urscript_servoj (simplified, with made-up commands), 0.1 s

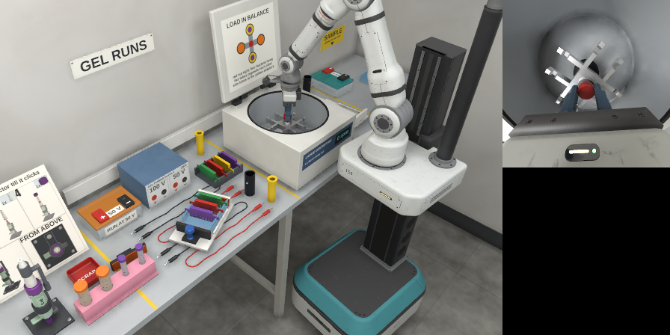R joints 77 19 129 0 31 144, 150 -383 165, 0 0 -100, -65 -76 0, 30. Torso joints 537. Base. Camera 1206 674 1117, -49 -60 -63, -77 64 0
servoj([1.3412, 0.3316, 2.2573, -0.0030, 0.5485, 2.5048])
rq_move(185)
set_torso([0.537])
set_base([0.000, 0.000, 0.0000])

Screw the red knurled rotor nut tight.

servoj([1.3447, 0.3317, 2.2578, -0.0030, 0.5479, 2.5101])
rq_move(153)
